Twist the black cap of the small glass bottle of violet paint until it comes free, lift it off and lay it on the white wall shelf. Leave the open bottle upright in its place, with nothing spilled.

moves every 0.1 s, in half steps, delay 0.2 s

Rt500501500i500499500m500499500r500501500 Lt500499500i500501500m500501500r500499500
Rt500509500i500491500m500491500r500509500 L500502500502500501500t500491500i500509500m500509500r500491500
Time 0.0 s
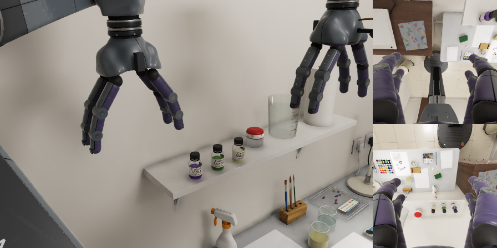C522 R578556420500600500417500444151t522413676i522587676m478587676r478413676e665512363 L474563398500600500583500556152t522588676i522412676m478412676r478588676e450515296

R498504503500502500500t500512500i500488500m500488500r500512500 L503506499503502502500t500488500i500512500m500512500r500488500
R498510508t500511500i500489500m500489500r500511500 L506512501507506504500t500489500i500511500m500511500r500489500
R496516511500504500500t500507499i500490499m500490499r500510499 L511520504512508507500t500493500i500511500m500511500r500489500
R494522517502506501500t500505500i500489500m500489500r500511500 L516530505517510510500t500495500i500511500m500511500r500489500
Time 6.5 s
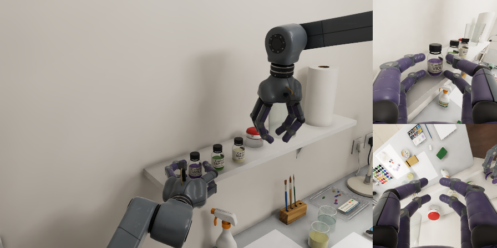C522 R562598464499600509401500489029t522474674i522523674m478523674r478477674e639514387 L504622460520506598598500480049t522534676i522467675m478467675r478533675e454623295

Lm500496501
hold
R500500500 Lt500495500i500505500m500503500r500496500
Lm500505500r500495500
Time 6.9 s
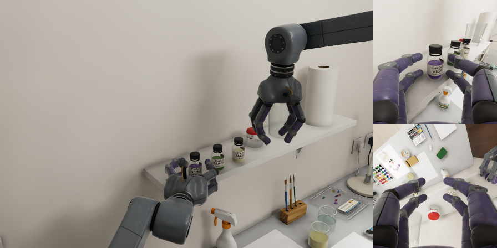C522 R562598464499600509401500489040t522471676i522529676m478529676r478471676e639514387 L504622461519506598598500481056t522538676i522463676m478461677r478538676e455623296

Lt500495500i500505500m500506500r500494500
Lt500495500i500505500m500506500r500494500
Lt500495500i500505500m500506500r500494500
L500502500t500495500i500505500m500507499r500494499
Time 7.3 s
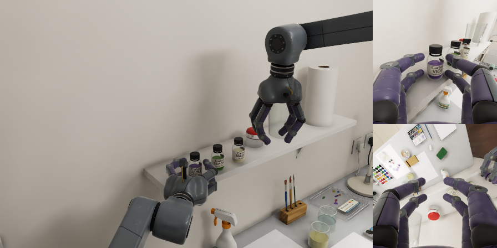C522 R562598464499600509401500489040t522471676i522529676m478529676r478471676e639514387 L504622461519506598598500481044t522531676i522468676m478465677r478533676e455623296

Lt500495500i500505500m500507499r500494499
Lt500495500i500505500m500507500r500494500
Lt500499500i500501500m500506500r500495500
Lt500499500i500502500m500502500r500499500
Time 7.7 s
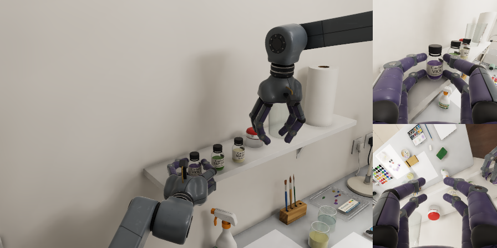C522 R562598464499600509401500489040t522471676i522529676m478529676r478471676e639514387 L504622461519506598598500481034t522526676i522473676m478471676r478528676e455623296

Lt500486495i500519493m500519493r500482493
Lt500474489i500536484m500535484r500465484
Lt500466483i500546474m500547475r500454475
Li500545476m500545476r500455476
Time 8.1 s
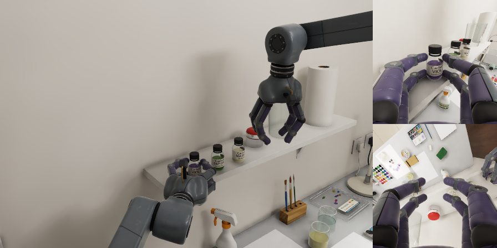C522 R562598464499600509401500489040t522471676i522529676m478529676r478471676e639514387 L504622461519506598598500481029t522524676i522475675m478474676r478525675e455623296

Lt500468485m500545477
hold
Lt499469485
hold
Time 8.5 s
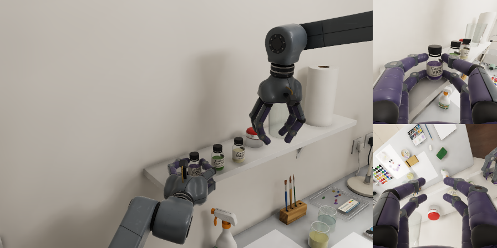C522 R562598464499600509401500489040t522471676i522529676m478529676r478471676e639514387 L504622461519506598598500481027t523522675i522476675m478474675r478525675e455623296

L499496497
L499488495
L499476486t499471486i500541479m500542479r500459479
L503470472t499477490i500533485m500534485r500466485
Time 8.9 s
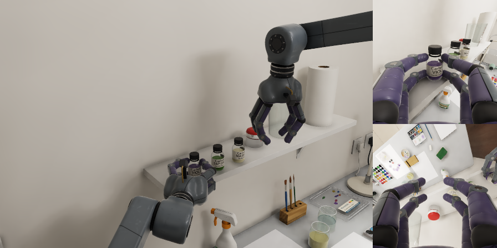C522 R562598464499600509401500489040t522471676i522529676m478529676r478471676e639514387 L504621461519506598598500481027t523522675i522476675m478474675r478525675e455623296

L518472455500502500500t499478491i500532486m500533486r500468486
L535480446500504500500t500475489i500536483m500537483r500463483
L559492456500508500500t500472487i500540480m500541480r500459480
L579502473500512500500t499469485i500544477m500545477r500455477
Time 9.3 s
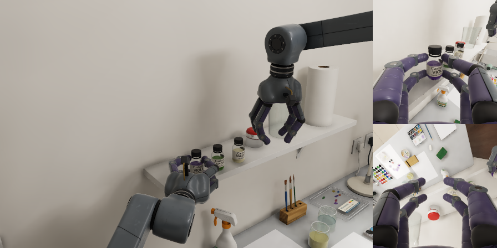C522 R562598464499600509401500489040t522471676i522529676m478529676r478471676e639514387 L507616452521506598598500479028t522523675i522476675m478474675r478525675e455626289

L588508492500516500500t499469485
L587508506502520501500
L586508516500522500500
L584508520500522500500
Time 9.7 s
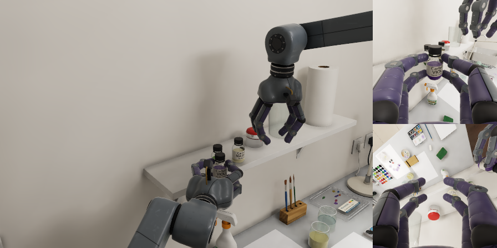C522 R562598464499600509401500489040t522471676i522529676m478529676r478471676e639514387 L526617449532506595595500468027t523522675i522476675m478474675r478525675e456626293

L583504522500522500500
L583504524500520500500
L579500524500516500500
L574500521500512500500
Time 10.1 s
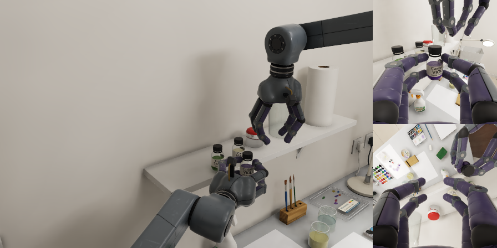C522 R562598464499600509401500489040t522471676i522529676m478529676r478471676e639514387 L545618454546506589589500454027t523522675i522476675m478474675r478525675e455614307

L561496515500508500500
L546494509
L528492503
L517494499
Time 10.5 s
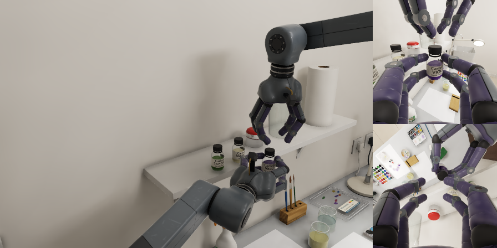C522 R562598465499600509401500489040t522471676i522529676m478529676r478471676e639514387 L559618458551506586586500449027t523522675i522476675m478474675r478525675e461609316

L507496500
hold
L500500500
hold
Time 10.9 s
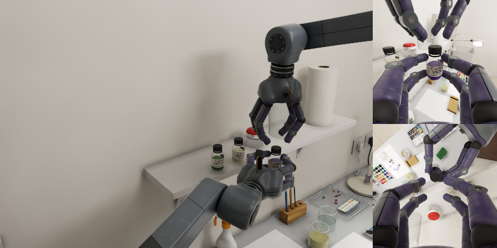C522 R562598464499600509401500489040t522471676i522529676m478529676r478471676e639514387 L561617458551506586586500449027t523522675i522476675m478474675r478525675e463611317

hold
hold
hold
R498514499
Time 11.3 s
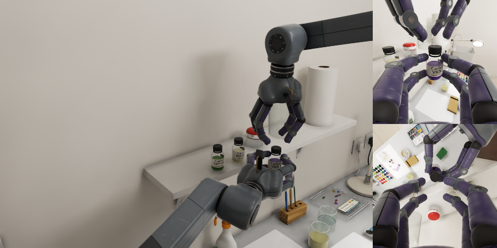C522 R562598464499600509401500489040t522471676i522529676m478529676r478471676e639514387 L561617458551506586586500449027t523522675i522476675m478474675r478525675e463611317

R497528501
R498532499
R498526499
R498518499
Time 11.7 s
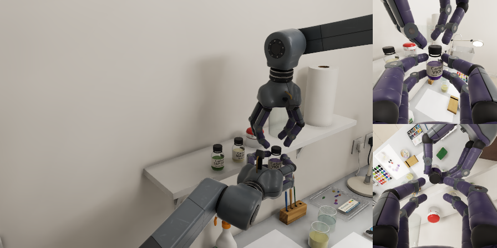C522 R561602464499600509401500489040t522471676i522529676m478529676r478471676e639515388 L561617458551506586586500449027t523522675i522476675m478474675r478525675e463611317

R500508500
R501502498
hold
hold
